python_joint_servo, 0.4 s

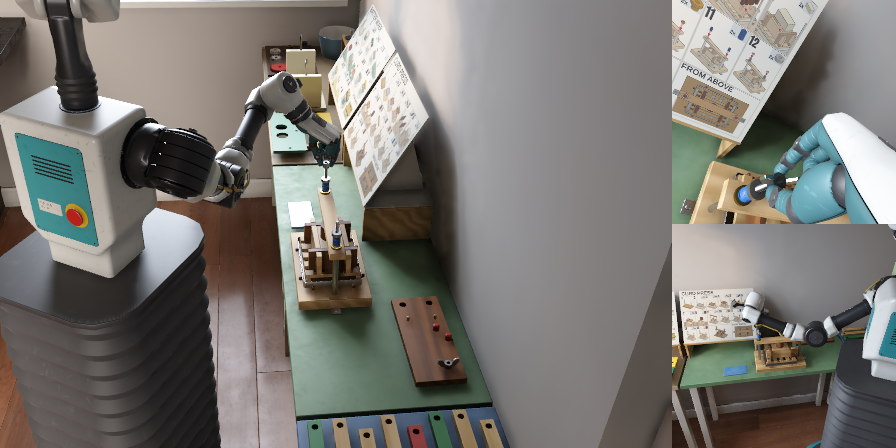R joints 46 -15 61 -51 -99 73, 593 -204 260, 0 -5 -100, 26 -97 4, 3, tips 16 34 124, 16 59 126, 7 45 63, -10 43 56, -22 41 51. Torso joints 440. Base. Camera -898 -841 1195, 76 31 -57, 40 -92 3
arm.servo_j([0.805, -0.267, 1.057, -0.890, -1.736, 1.274])
arm.gripper.move(0.003)
arm.move_thumb(0.016, 0.034, 0.124)
arm.move_index(0.016, 0.059, 0.126)
arm.move_middle(0.007, 0.045, 0.063)
arm.move_ring(-0.010, 0.043, 0.056)
arm.move_little(-0.022, 0.041, 0.051)
torso.move(0.440)
base.move(0.000, 0.000, 0.000)

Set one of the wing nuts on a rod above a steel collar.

arm.servo_j([0.812, -0.262, 1.029, -0.878, -1.737, 1.278])
arm.gripper.move(0.000)
arm.move_thumb(0.017, 0.048, 0.120)
arm.move_index(0.018, 0.044, 0.120)
arm.move_middle(0.007, 0.045, 0.062)
arm.move_ring(-0.010, 0.043, 0.055)
arm.move_little(-0.021, 0.041, 0.051)
